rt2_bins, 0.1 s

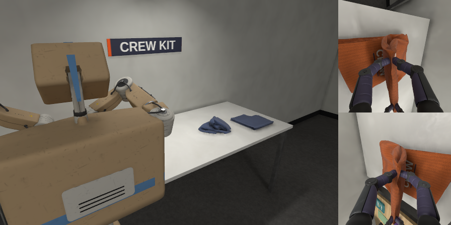R 471 -96 1008, 60 1 -80, -80 -2 -60, 1, tips 0 -1 144, 0 17 145. L 468 105 1009, 60 1 -80, 80 1 60, 2, tips 0 1 145, 0 -17 145. Base. Camera -599 102 1633, 77 -52 -37, -56 -83 1

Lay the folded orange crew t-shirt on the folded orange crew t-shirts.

0 123 129 123 128 131 128 255 128 128 128 128 128 128 123 128 123 128 130 129 255 128 128 128 128 128 128 128 128 128
